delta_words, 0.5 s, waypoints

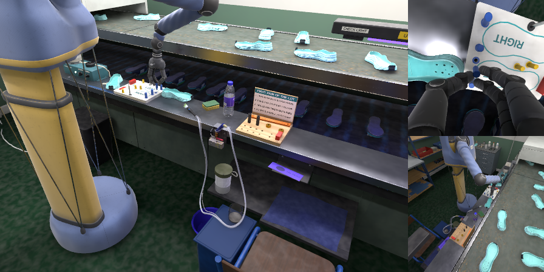R -312 726 1756, -8 100 1, -92 -8 37, 3, tips 0 -15 176, 15 15 178, -15 5 176. Base. Camera 1562, 0 55 83, 100 -1 0

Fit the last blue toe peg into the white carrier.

R down 2 near 1 tipaway 0 close 3t500505498i500492497m500500500 B500500500
